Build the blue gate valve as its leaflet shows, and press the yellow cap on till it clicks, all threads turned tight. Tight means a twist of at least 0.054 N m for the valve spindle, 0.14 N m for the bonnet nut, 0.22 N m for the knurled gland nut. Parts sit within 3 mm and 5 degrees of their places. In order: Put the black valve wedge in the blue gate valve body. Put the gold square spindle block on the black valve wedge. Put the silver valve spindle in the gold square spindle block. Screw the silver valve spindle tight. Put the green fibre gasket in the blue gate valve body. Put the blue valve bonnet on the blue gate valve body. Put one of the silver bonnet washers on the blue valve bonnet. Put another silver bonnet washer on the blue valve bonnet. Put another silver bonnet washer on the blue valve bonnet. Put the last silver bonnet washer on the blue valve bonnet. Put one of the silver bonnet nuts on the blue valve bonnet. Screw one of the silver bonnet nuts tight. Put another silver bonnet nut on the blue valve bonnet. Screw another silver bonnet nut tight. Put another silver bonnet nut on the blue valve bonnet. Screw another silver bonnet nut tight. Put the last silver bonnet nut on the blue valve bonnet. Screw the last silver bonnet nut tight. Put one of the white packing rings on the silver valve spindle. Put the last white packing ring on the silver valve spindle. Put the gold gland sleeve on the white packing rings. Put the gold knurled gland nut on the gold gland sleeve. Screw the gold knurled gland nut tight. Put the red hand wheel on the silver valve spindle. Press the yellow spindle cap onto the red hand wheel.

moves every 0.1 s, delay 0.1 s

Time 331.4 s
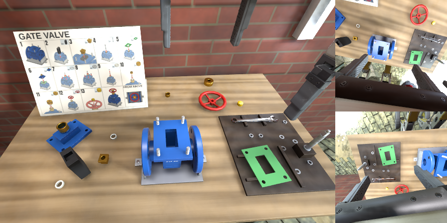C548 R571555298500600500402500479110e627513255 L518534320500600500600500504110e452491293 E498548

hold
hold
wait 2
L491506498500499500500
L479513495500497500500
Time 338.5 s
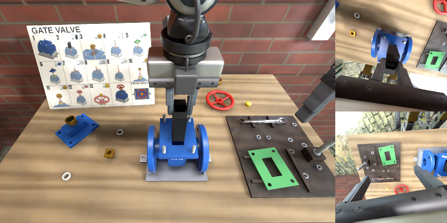C549 R573555296500600500402500481110e628513252 L508565306500600501600500502028e437500300 E500549

hold
hold
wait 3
L500497499
hold
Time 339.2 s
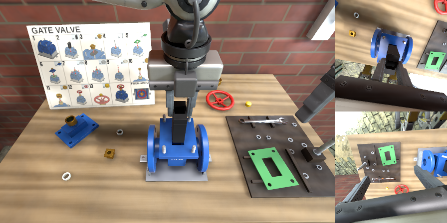C549 R573555296500600500402500481110e628513252 L508567306500600501600500502028e437501300 E500549

hold
hold
L500503500
L500509500
L500518499
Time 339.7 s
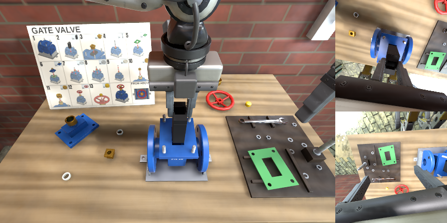C549 R573555296500600500402500481110e628513252 L508568306500600501600500502028e437501300 E500549

L500525500
L500531500
L500531500e505512505
L499526499
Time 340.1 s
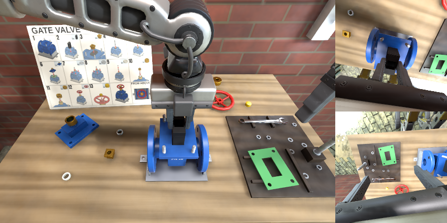C549 R573555296500600500402500481110e628513252 L508578306500600501600500502028e438506302 E500549

L499518500
L500511499
L501506500
hold
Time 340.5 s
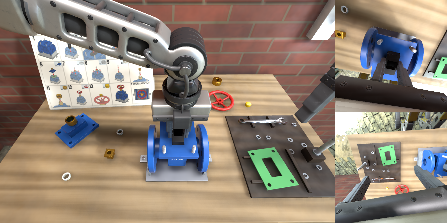C549 R573555296500600500402500481110e628513252 L508588306500600501600500502028e439510304 E500549

hold
hold
L499500500500500500511
hold
hold
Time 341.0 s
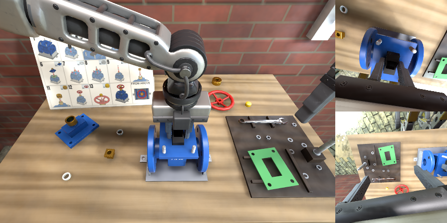C549 R573555296500600500402500481110e628513252 L508588306500600501600500502033e439510304 E500549

hold
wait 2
L499490500
L494480500
L476480501
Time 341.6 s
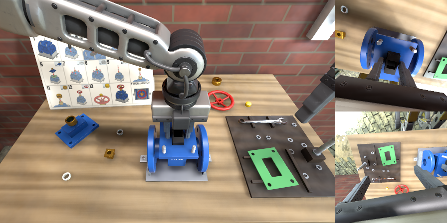C549 R573555296500600500402500481110e628513252 L508587306500600500600500502039e439510304 E500549

L456487502500501500500
L444496503e446496484
L442503503500502500500e446501480
L444511503e450509479
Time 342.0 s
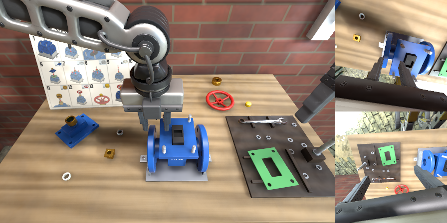C549 R573555296500600500402500481110e628513252 L491581307500600501600500501039e422507299 E500549

L446519502499502501500e453514478
L451530502499502501500e461518480
L458539502500502500500e469521483
L466544501
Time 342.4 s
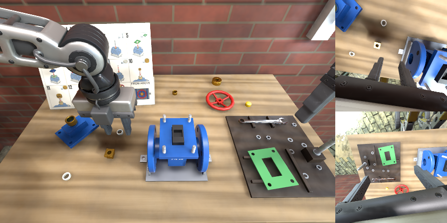C549 R573555296500600500402500481110e628513252 L468589308500600500600500498039e402512289 E500549

L474543501500501501500
L484535501
L493524501
L498512500500500500500
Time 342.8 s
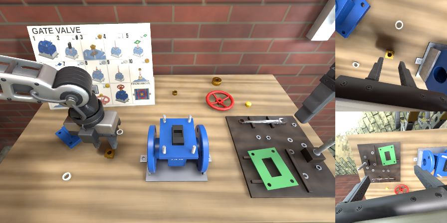C549 R573555296500600500402500481110e628513252 L457607308500600500600500496039e395522286 E500549

hold
hold
hold
L500505501
L499510501500501500500
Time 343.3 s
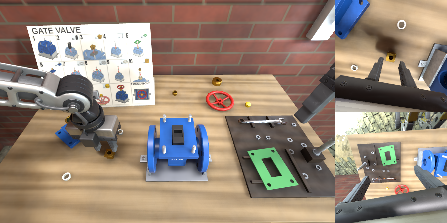C549 R573555296500600500402500481110e628513252 L456610308500600500600500496039e395523286 E500549

L499513501
L500514500
L500513500
L500510500
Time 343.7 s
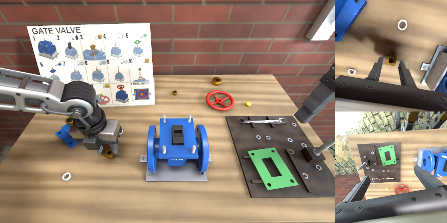C549 R573555296500600500402500481110e628513252 L456615309500600500600500495039e396526287 E500549

L500506500
L500504500
hold
hold
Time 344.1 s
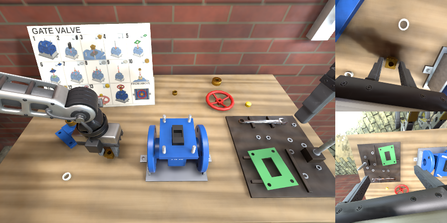C549 R573555296500600500402500481110e628513252 L456618309500600500600500495039e397528288 E500549

L500500500500500500478
hold
hold
hold
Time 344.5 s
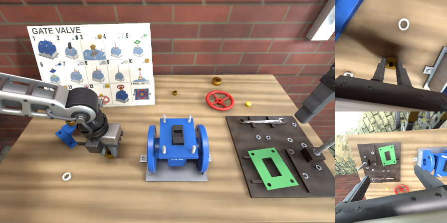C549 R573555296500600500402500481110e628513252 L456618309500600500600500495025e397528288 E500549

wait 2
L501488500
L504474500e499483498
L515460499
L526451499500499500500
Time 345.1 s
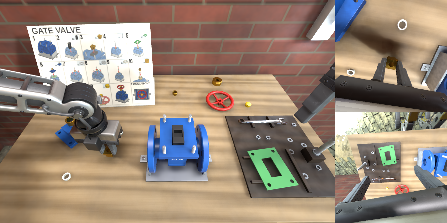C549 R573555296500600500402500481110e628513252 L457613309500600500600500495025e396525287 E500549

L533447498500498500500
L536448498500498500500
L540452497500498500500e529471512
L544455498500498500500
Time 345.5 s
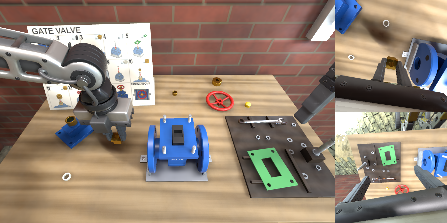C549 R573555296500600500402500481110e628513252 L470592308500600500600500497025e403514291 E500549

L550462498500498500500
L554471497
L556485497500498499500
L554498497e551495512
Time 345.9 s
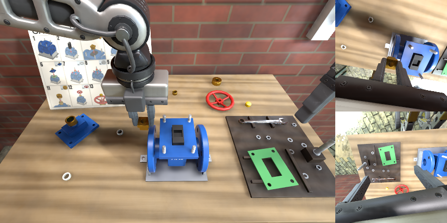C549 R573555296500600500402500481110e628513252 L491575307499600500600501500025e421504298 E500549

L538510498
L521515499
L507511501
hold
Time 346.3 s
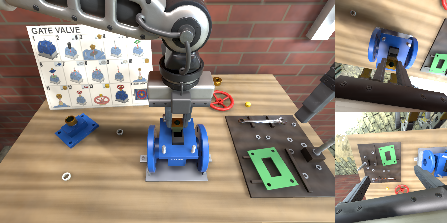C549 R573555296500600500402500481110e628513252 L507577306500600500600500501025e438504302 E500549

hold
L500500500
L500501500
L500504500500499501500
L499508500
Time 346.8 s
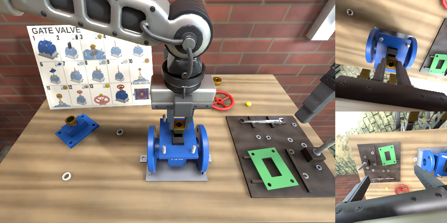C549 R573555296500600500402500481110e628513252 L508578306500600500600500501025e438505302 E500549

L500510500
L500509500
L500505500
hold
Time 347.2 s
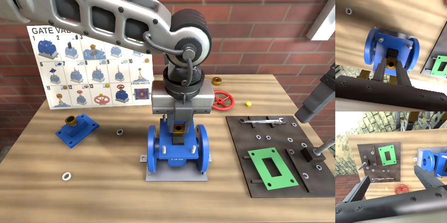C549 R573555296500600500402500481110e628513252 L508582306500600500600500502025e439507303 E500549

hold
L500504500
L500508500
L500507500
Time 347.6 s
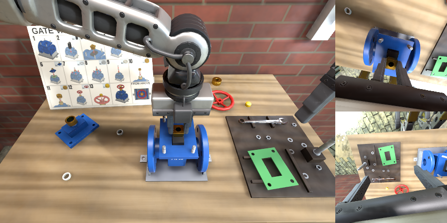C549 R573555296500600500402500481110e628513252 L508584306500600500600500502025e439507303 E500549

L500504499
hold
hold
hold
L500501500500500500512
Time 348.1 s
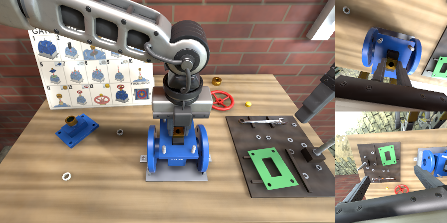C549 R573555296500600500402500481110e628513252 L508585306500600501600500502025e439508303 E500549

hold
hold
hold
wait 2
R508505502500502500500 L498489500
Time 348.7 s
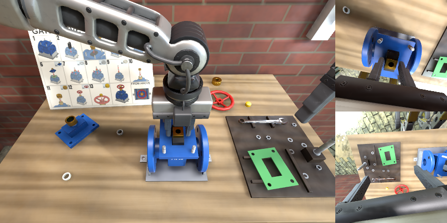C549 R573555296500600500402500481110e628513252 L508585306500600501600500502037e439508303 E500549

R517510505500505500500 L492478499500498500500
R529517508500511500500 L476473497500495500500
R538523511500517500460 L458473494500491500500
R544527513500522500460 L447477493500487500500e447485478
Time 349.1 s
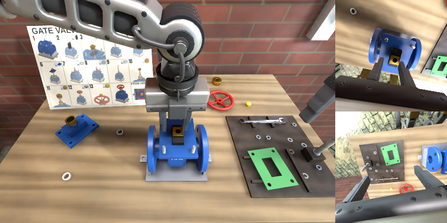C549 R580559299500600500401500490110e630518248 L503578306500600501600500506037e433505301 E500549

R546528513500525500460 L444481492499484500500e444489473
R546528513500526499460 L443483492499483500500e444494469
R545529513500525499464 L442484492500482500500e445499464
R540530512500521499500 L441484492500482501500e448503459
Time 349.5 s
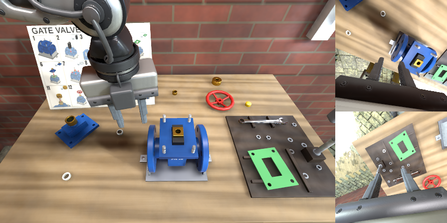C549 R599571304499600500403500525035e632528241 L480569302501600500596499527037e410500290 E500549

R534531510501517500500 L442484492499482501500e451508455
R522526507501510500500 L442483492499482501500
R510519504500505499500 L442483492500483501500
R503510502 L444484492500486501500
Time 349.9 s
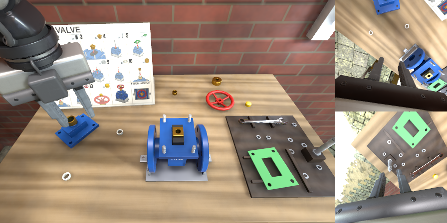C549 R613582308499600500412499547028e632531239 L458563299500600500587499549037e388503270 E500549

L448486493499490500500
L460489495499494500500
L473493497500497501500
L487496499
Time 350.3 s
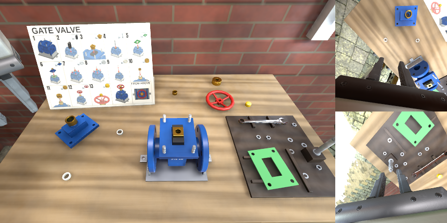C549 R614586309500600500413500549028e632531239 L434556295501600500577499564037e377514253 E500549

hold
L499500500
hold
R500501500
R500509499501498500500
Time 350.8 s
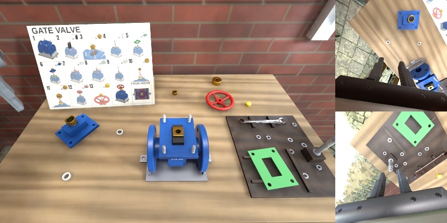C549 R614586309500600500413500549028e632531239 L431555295500600501576500565037e376516250 E500549

R500517499501497500500
R500523499500497500500
R500525499500497501500
R500522499
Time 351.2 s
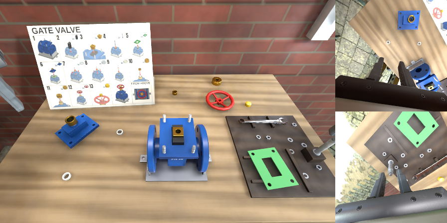C549 R614592309500600500411500546028e632531239 L431555295500600501576500565037e376516251 E500549

R501517500500499500500
R500512500
R500507500
R500503500
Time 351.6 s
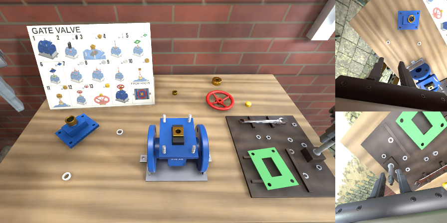C549 R614600308500600500410500544028e632531240 L431555295500600501576500565037e376516250 E500549

hold
hold
R500500500500500500479
hold
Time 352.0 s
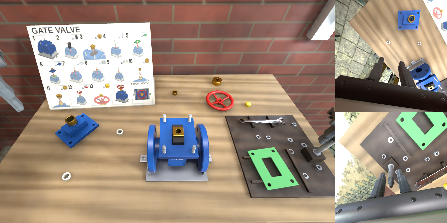C549 R614601308500600500410500544028e632531240 L431555295500600501576500565037e376516251 E500549

hold
hold
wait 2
R500487500
R496473500500499500500
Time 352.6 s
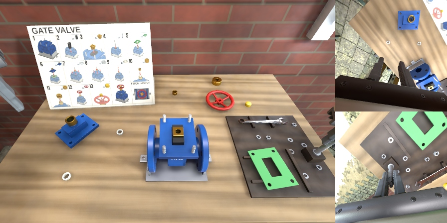C549 R614600308500600500410500544013e632531240 L431555295500600501576500565037e376516251 E500549

R479465500500494500500
R460465500500488500500
R447470500500481500500
R441476499500477500500
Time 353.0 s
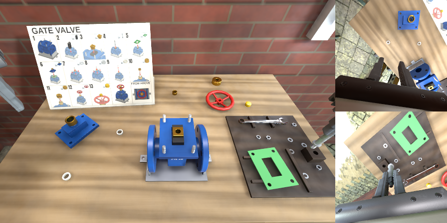C549 R605588308500600501407500536013e632530241 L431555295500600501576500565037e376516251 E500549

R439480499500474500500
R438481499500472500500e489482539
R438481499500470501500e485480541
R438481499500468501500e479476544
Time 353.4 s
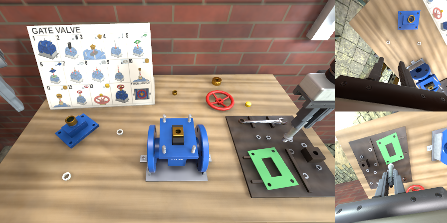C549 R576577307501600501400501493013e629522255 L431555295500600501576500565037e376516251 E500549

R439480500500468501500e473471544
R438481500500468500500
R438481500500469500500
R438481500500471501500
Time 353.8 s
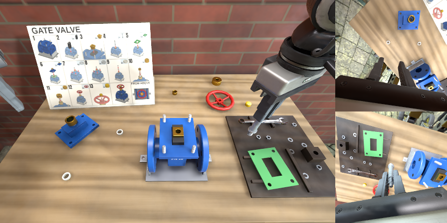C549 R550569307501600501414501448013e617510274 L431555295500600500576500565037e376516251 E500549

R439481500500473501500e453480537
R439481500500475501500e449481532
R439483500500479501500e447484528
R443489499500483500500e448490524
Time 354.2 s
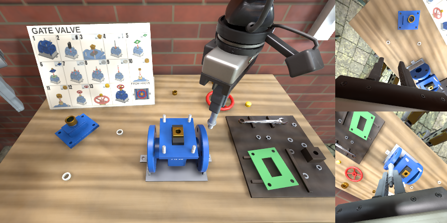C549 R523561306500600500441500419013e597501290 L431555295500600500576500565037e376515251 E500549

R459500499500490500500e462497517
R476510500500496501500e478502510
R491509501
R498503501
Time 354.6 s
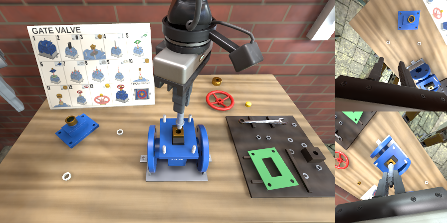C549 R508562306500600500452500412013e580499298 L431555295500600501576500565037e376516251 E500549

hold
hold
R500504501500495500500
R500508502500490500500
R501510501500492500500
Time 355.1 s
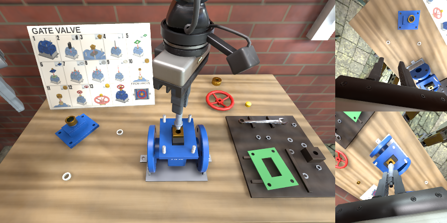C549 R508563306499600500454500411013e579500298 L431555295500600501576500565037e376516251 E500549

R501509500
R500506500
R500504500
hold
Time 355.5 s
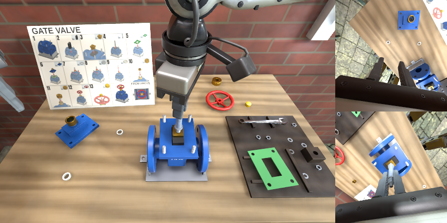C549 R508566306499600500461500408013e579503299 L431555295500600501576500565037e376516250 E500549

hold
R500501500500522500500
R500501500500544500500e497490496
R500501500500553500500
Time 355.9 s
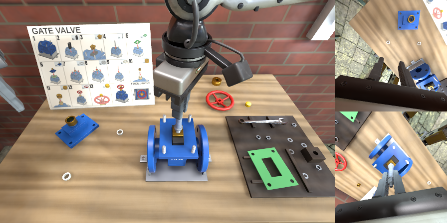C549 R508567306499600500442500419013e579502299 L431555295500600501576500565037e376516251 E500549

R500501500499554500500
R500501500499554500500e496487495
R500502500499554500500
R500502500500555500500e495486493
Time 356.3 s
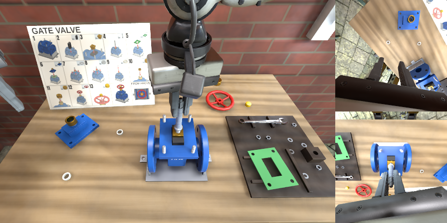C549 R508567307500600500401500485013e578497297 L431555295500600501576500565037e376516251 E500549

R500502500500555500500
R500502500500554500500e494486493
R500502500500554501500
R500502500500554501500e493485491
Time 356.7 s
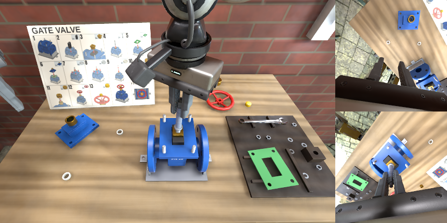C549 R508567307500600500421500561013e576491294 L431555295500600501576500565037e376516251 E500549

R500502500499554501500
R499502500499554500500
R499502500500554500500e489483490
R499502500500554500500
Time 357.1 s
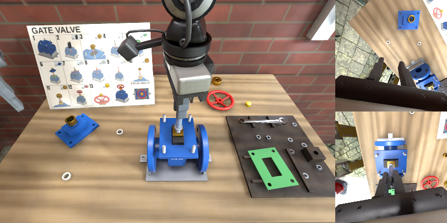C549 R508567307500600500489500599013e573484290 L431554295500600501576500565037e376516251 E500549

R500501500500554501500e488483487
R500501500500554501500
R500502500500554500500
R499502500500554500500e482484485
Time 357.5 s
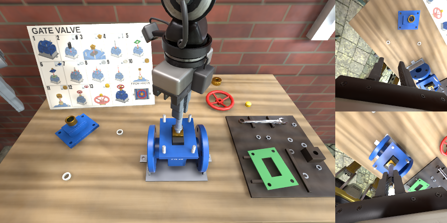C549 R508567306499600500564500577013e568477285 L431555295500600501576500565037e376516251 E500549

R500502500500554500500
R500501500500554500500e487490489
R500501500500554500500e494496496
R500501500500554500500e497499498
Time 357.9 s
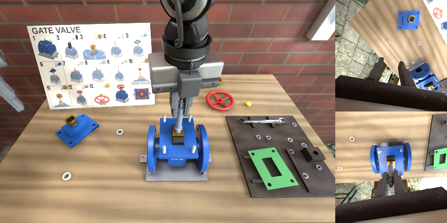C549 R508567307499600500600501507013e561472279 L431555295500600501576500565037e376516251 E500549

R500501500500554500500e498500499
R500501500500554500500e499500500
R500501500500554500500e500501502
R500502500500554500500e497499500
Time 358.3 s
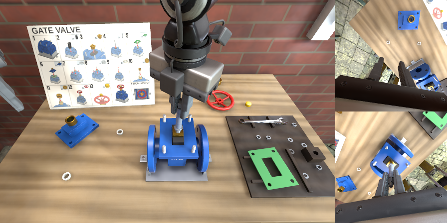C549 R508567306499600500574501433013e561471278 L431555295500600501576500565037e376516251 E500549

R500501500500551500500e496499498
R500501500500532500500
R500501500500512500500
hold
